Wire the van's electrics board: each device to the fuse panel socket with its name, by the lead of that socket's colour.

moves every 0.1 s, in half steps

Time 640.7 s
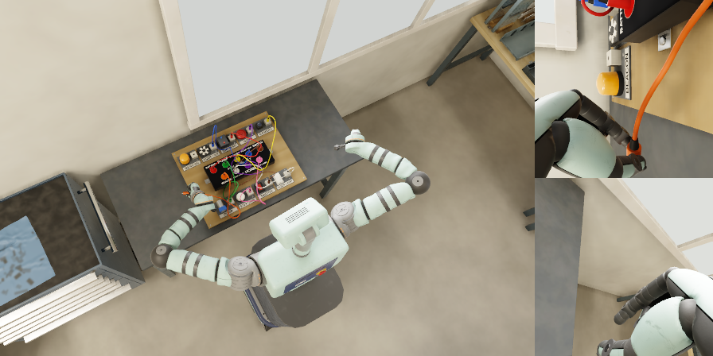C570 R633908442525597495521500598011t513523605i513556606m505537562e673849373 L443950389442581498503500400001t513470604i514451605m505462553e433889306

L500480497500494492500e499482501
L497464500501490484500e496470496
L495446506503482473500e497466497
L495434514505474462500e499462499
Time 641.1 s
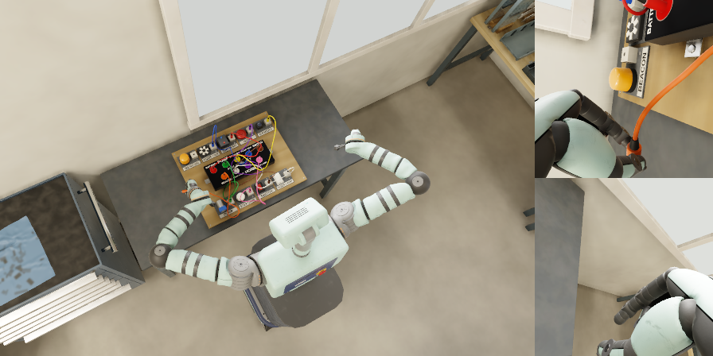C570 R633908442525597495521500598011t513523605i513556606m505537562e673849373 L443941390456590494514500401001t513470604i514451605m505462553e432883306

L496434531509470454500
L497444548512468454500
L497460560515468454500
L497472565516470455500
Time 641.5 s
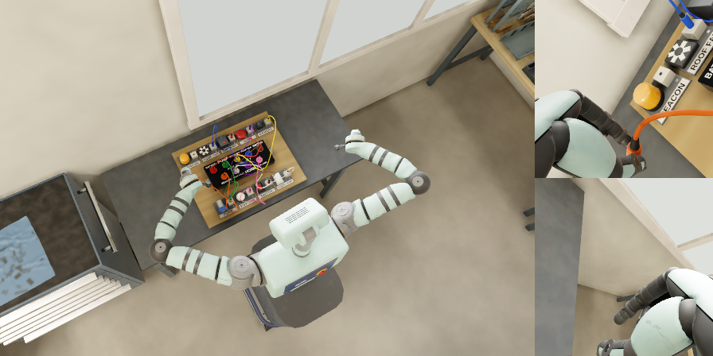C570 R633908442525597495521500598011t513523605i513556606m505537562e673849373 L443932400488599495535499406001t513470604i514451605m505462553e433879310

L498482568521470457500
L499490569524468459500
L499498567525468461500
L499502567529468462500
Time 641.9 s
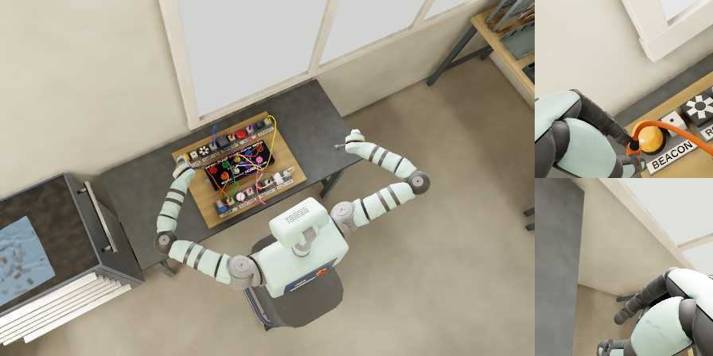C570 R633908442525597495521500598011t513523605i513556606m505537562e673849373 L444929419523596514558498419001t513470604i514451605m505462553e436883318

L500504568532468464500
L502510566534468466500
L502518564535468467500
L503526559535468470500
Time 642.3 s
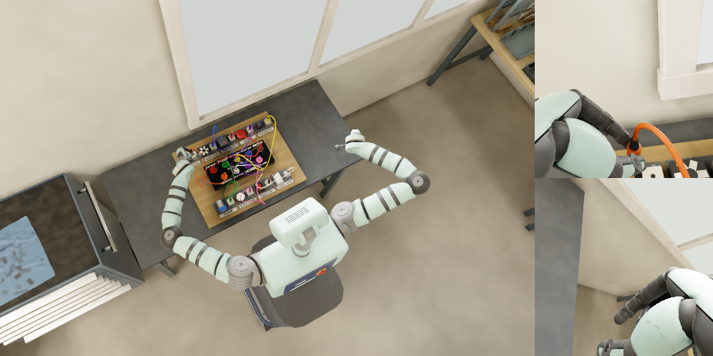C570 R633908442525597495521500598011t513523605i513556606m505537562e673849373 L445932435540580544576498435001t513470604i514451605m505462553e439892325

L504534544527476479500
L503538524518486489500t504479491
L502532510
L500520500
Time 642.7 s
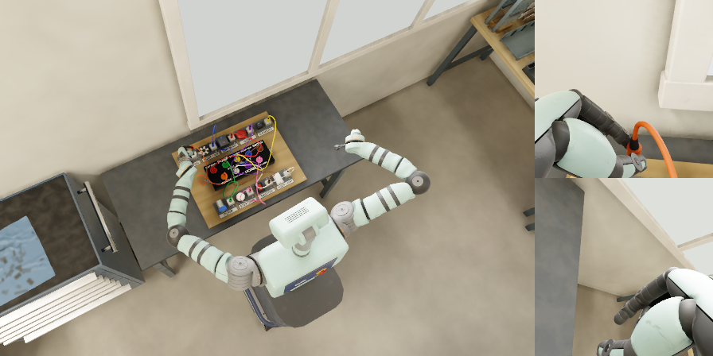C570 R633908442525597495521500598011t513523605i513556606m505537562e673849373 L446939441542571556581498442001t513470604i514451605m505462553e444902328

L501508496501500501500
hold
hold
hold
L500510497
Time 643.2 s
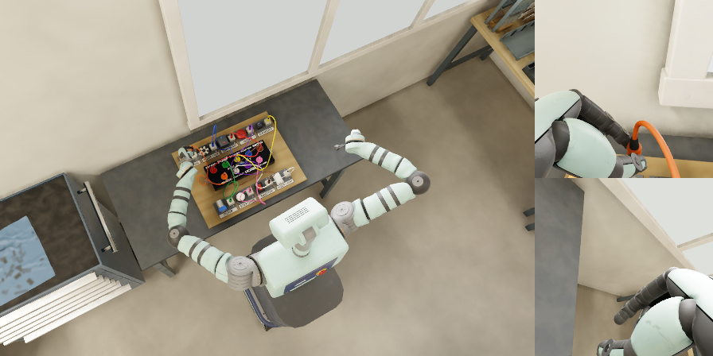C570 R633908442525597495521500598011t513523605i513556606m505537562e673849373 L446940440541571556581498442001t513470604i514451605m505462553e444903328

L499522499497500503500
L499530499496500504500e509506511
L501534499496500504500e509508511
L501528499
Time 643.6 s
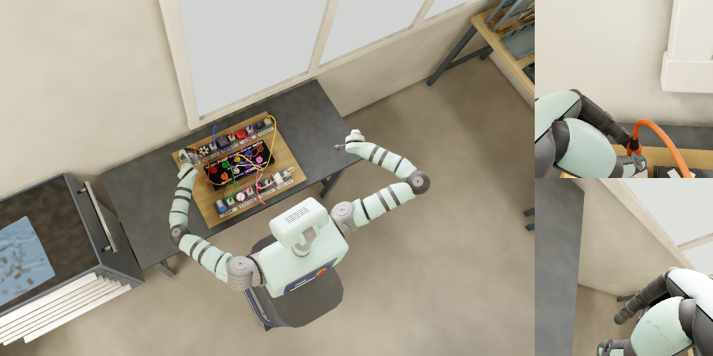C570 R633908442525597495521500598011t513523605i513556606m505537562e673849373 L446947441540574555581499442001t514470604i514451605m505462553e445904329

L500518497
L498510496
L500506497
L501506499
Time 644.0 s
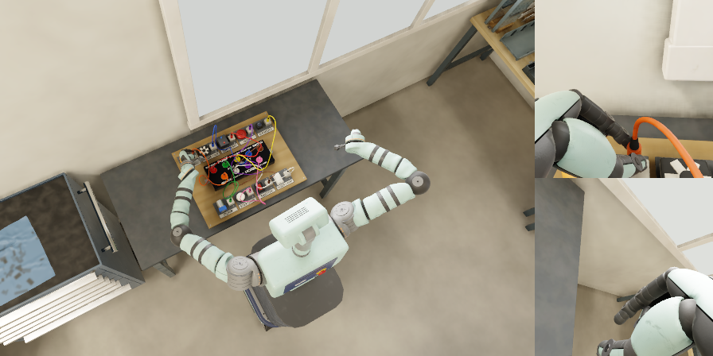C570 R633908442525597495521500598011t513523605i513556606m505537562e673849373 L446951441539574554581499442001t514470604i514451605m505462553e446906330

L501506499
L500504497
hold
hold
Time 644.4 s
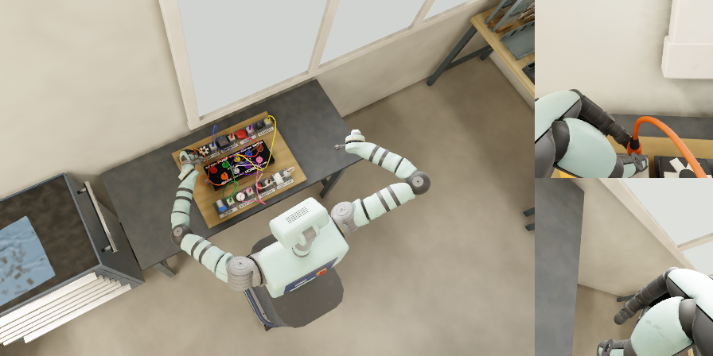C570 R633908442525597495521500598011t513523605i513556606m505537562e673849373 L446951441539574555581499442001t514470604i514451605m505462553e447907330

L500506497
L498508496
R500496497 L498510496
L498514496
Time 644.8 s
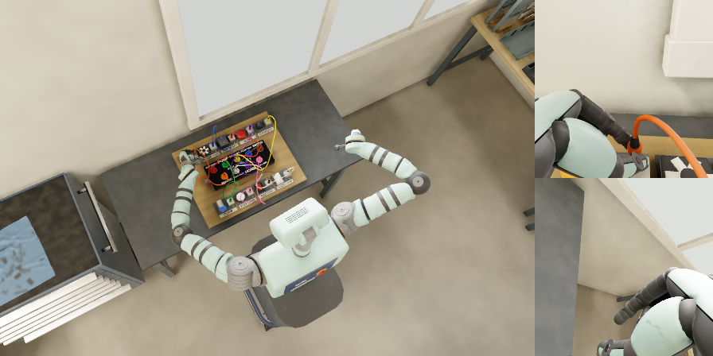C570 R633908441525597495521500598011t513523605i513556606m505537562e673849373 L445952441539574555581499442001t515470604i514451605m505462553e447907330

L501520496
L501522496
L501524496
L501524496
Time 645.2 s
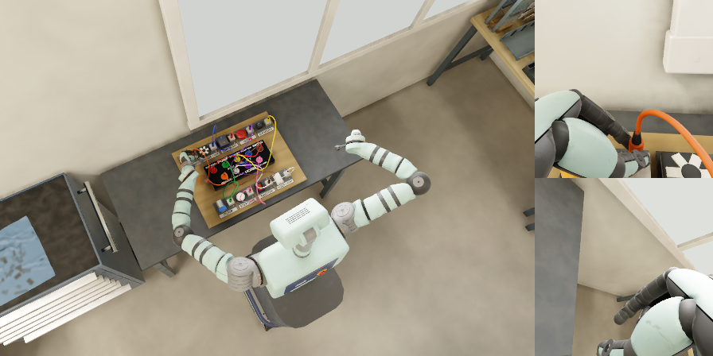C570 R633908441525597495521500598011t513523605i513556606m505537562e673849373 L446954440539574555581500442001t518470604i514451605m505462553e447908330

L500522497
L501518499
L503518497
hold
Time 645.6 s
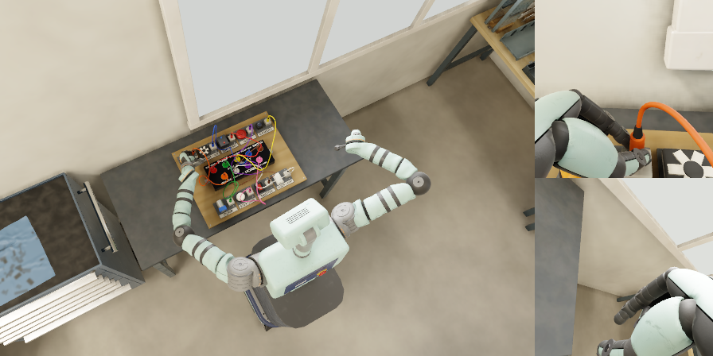C570 R633908441525597495521500598011t513523605i513556606m505537562e673849373 L445955440539573555582500442000t520469604i514450605m505462553e448909330

hold
L503510497t497485494i502517493
L503504497t499495498i501506498
L503502497t500501500i501500500
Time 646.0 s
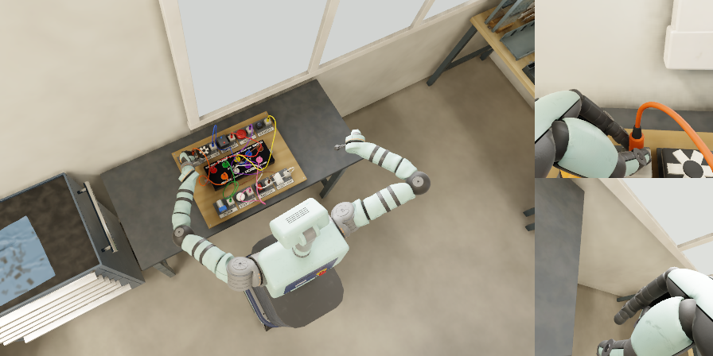C570 R633908442525597495521500598011t513523605i513556606m505537562e673849373 L445955440539574555581500442001t520469603i514449605m505462553e448909330

L501500496t500502500i501499500
L501498496t500502500i500499500
L503496497t500502500i500499500
L503492497497500503500t500503500i500498500
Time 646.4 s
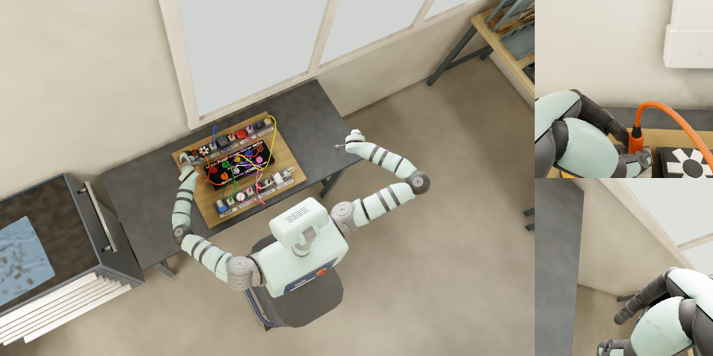C570 R633908442525597495521500598011t513523605i513556606m505537562e673849373 L446955440539575554581499442005t520472604i514446606m505462553e447909330

L503488500492500506500t500502500
L503484500489500506500i500499499
L503484500488500508500t499501500m500500501
L503484500489500509500t497501501m500501503
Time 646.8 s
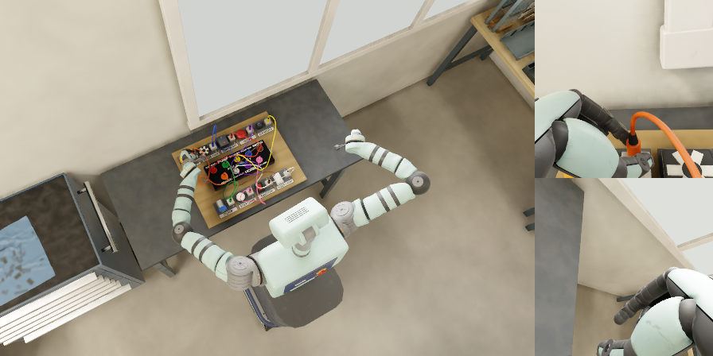C570 R633908442525597495521500598011t513523605i513556606m505537562e673849373 L446952441534581548581499442007t519474604i514445605m505462554e448906332

L503486500490500508500
L501490499494500503500
hold
hold
L497498500t496498500i499500501m500500506
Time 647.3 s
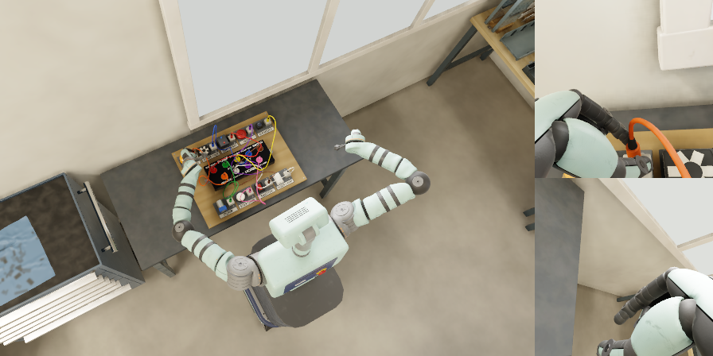C570 R633908442525597495521500598011t513523605i513556606m505537562e673849373 L446951441533583545582499442008t517474604i514445605m505463556e448904333

L496500502t496496500i499502501
Lt496496500i499503500m500500505
L499498499t499495500i500506500
Lt499500500i500506500
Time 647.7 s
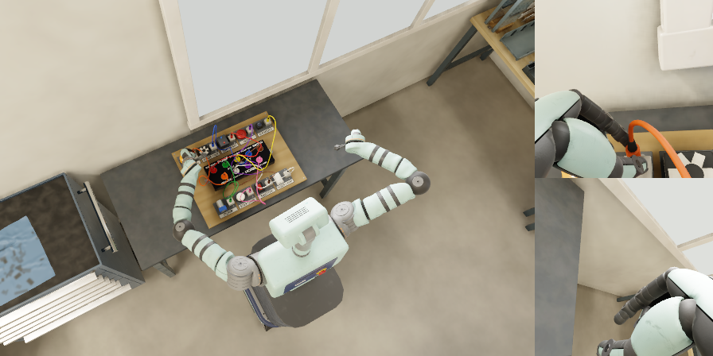C570 R633908442525597495521500598011t513523605i513556606m505537562e673849373 L446952441533583545581499442003t513472605i513448606m505464562e448904334

Li501506500
Lt500494498i501505498
Lt501484495i502512495m500500498
Lt502476490i503519491m500500497
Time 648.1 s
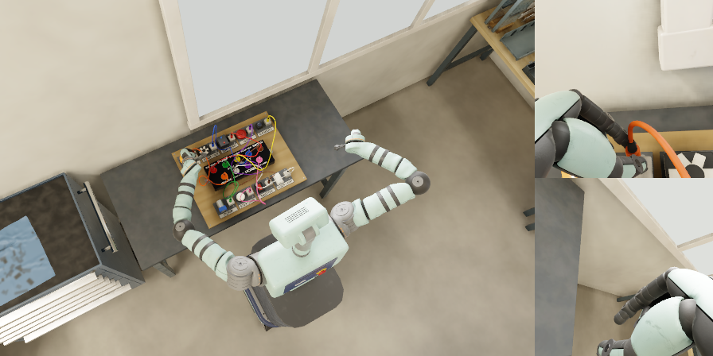C570 R633908442525597495521500598011t513523605i513556606m505537562e673849373 L446952442533583545581499442001t513471605i514451605m505463561e449904334

Lt503475489i504521490
L500496497499500501500m500500497
L501496499488500508500t502477490m500500497
L501498499477500517500
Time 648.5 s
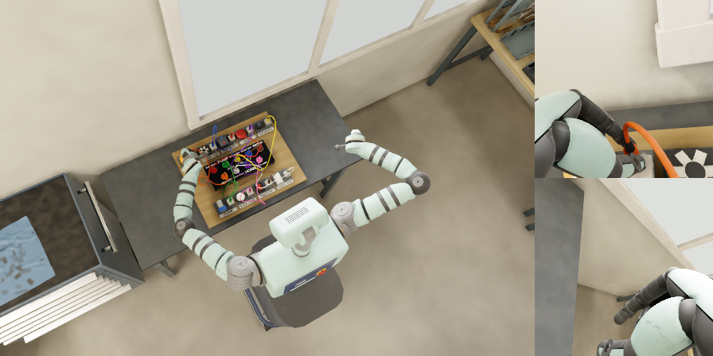C570 R633908441525597495521500598011t513523605i513556606m505537562e673849373 L446952441529587539581499442000t512470604i513451605m505463558e449903336

L503500500471500520500t504477490m500500497
L503500500471500520500
L501504499482500514500
L500508494m500500498
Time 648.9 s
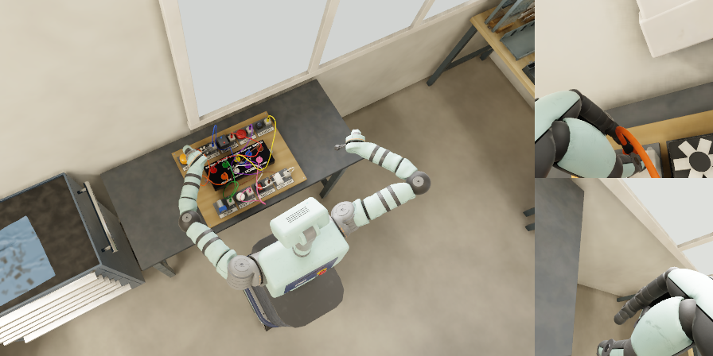C570 R633908442525597495521500598011t513523605i513556606m505537562e673849373 L446952442518595525581500442000t513470604i513451605m506463555e454899342

L498512493e504500504
L498518493
L497522494t502477490m500499499
L498526496
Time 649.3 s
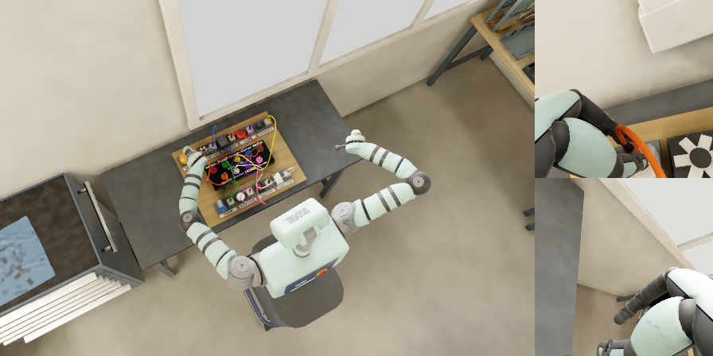C570 R633908441525597495521500598011t513523605i513556606m505537562e673849373 L446953441518595525582500442000t515470604i513451605m506463553e454899343

L500526494
L500528494
L500526494
L500522494
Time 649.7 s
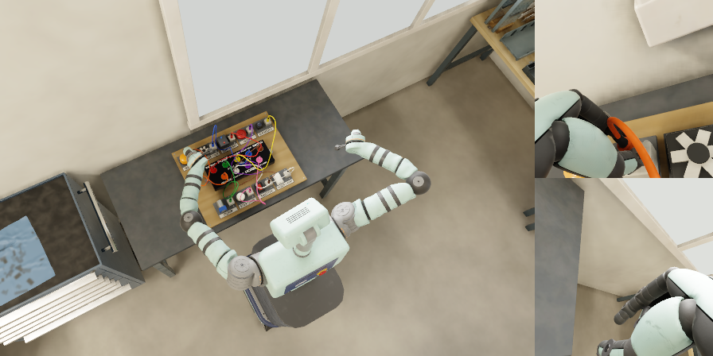C570 R633908442525597495521500598011t513523605i513556606m505537562e673849373 L446956441518595525582500442000t518468604i513451605m506462553e455900343

hold
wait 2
L500510494
L500504494
L500498497
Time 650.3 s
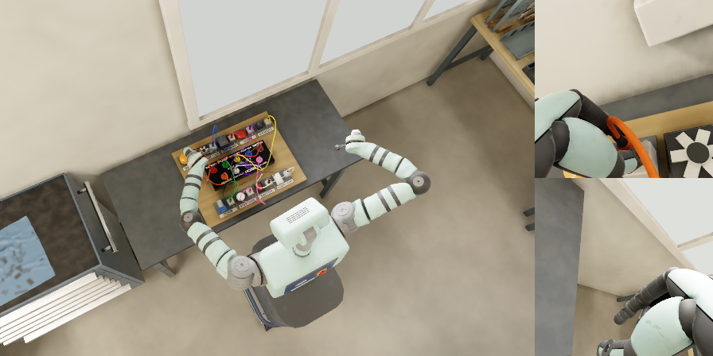C570 R633908442525597495521500598011t513523605i513556606m505537562e673849373 L446955441518595525582500442000t518467604i513450605m506462553e455900343

L500494497
hold
hold
Lt499484494i503516494
Lt500495498i501506498
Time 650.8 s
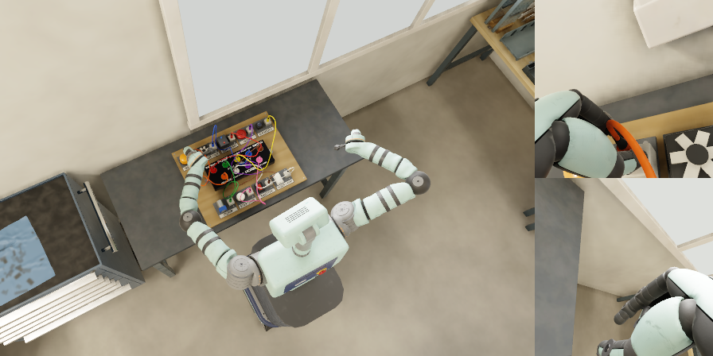C570 R633908442525597495521500598011t513523605i513556606m505537562e673849373 L446955442518595525582500442000t517468604i513451605m506462553e455900343

Lt500501500i500499500
Lt500501500
Lt500501500i500499500
Lt499502500i499498500
Lt498506500i499496500m500500501
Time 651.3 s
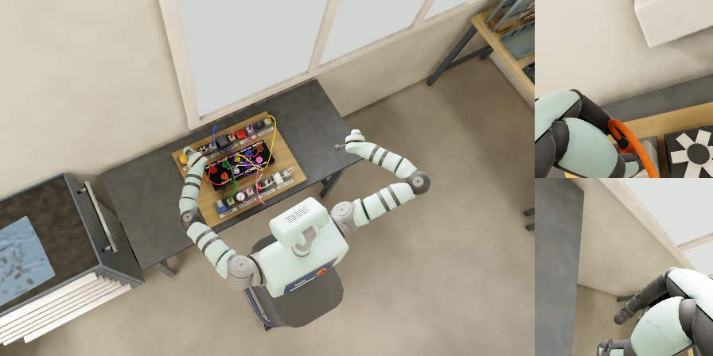C570 R633908442525597495521500598011t513523605i513556606m505537562e673849373 L446955441518595525582500442004t518471604i513447605m506462553e455900343

Lt496507500i500495500m500501504
Lt496505500i500498500m500501503
Lm500501506
L500494494
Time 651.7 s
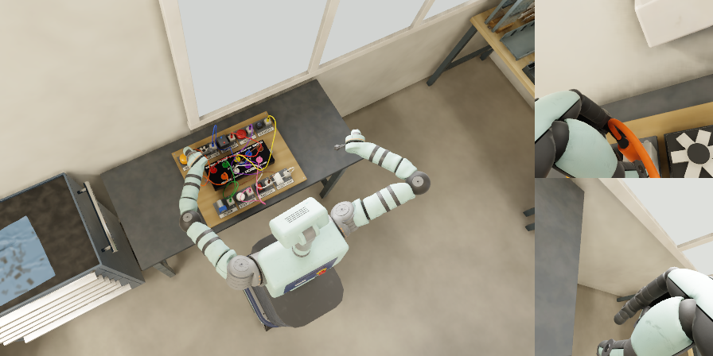C570 R633908442525597495521500598011t513523605i513556606m505537562e673849373 L446955441518595525582500442010t514477604i513444605m506464558e455900343

L494480486t499500500m500500504
L486460479
L485430478500500500500m500500502
L487406475497498500500
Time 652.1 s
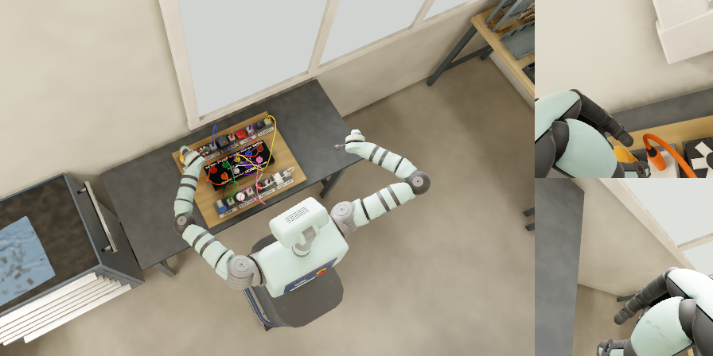C570 R633908442525597495521500598011t513523605i513556606m505537562e673849373 L443944438518595525582500442010t513477604i513444605m506464562e450896339

L487404461493496505500e469444477
L486414444489496506500
L481434420488496508500
L477454403488494508500
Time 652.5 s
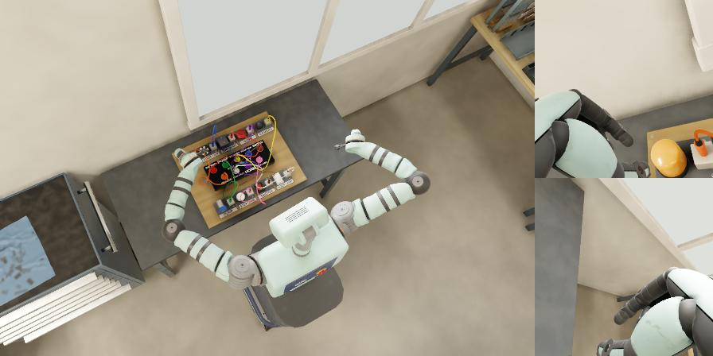C570 R633908442525597495521500598011t513523605i513556606m505537562e673849373 L440927424511598518584500445010t513477604i513444605m506464562e442885330

L475468394486494506500
L472474391486494506500
L474478392486494506500
L474480392483494506500
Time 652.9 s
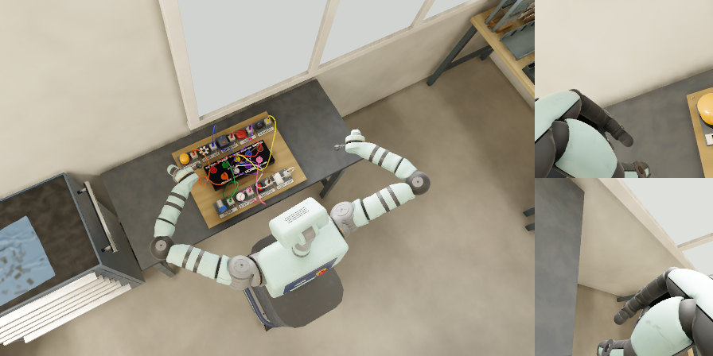C570 R633908441525597495521500598011t513523605i513556606m505537562e673849373 L433922400505599510586501449010t513477604i513444605m506464562e434878313

L474480392483494506500
L475478394486494506500
L474478392486492506500
L472478391485492505500
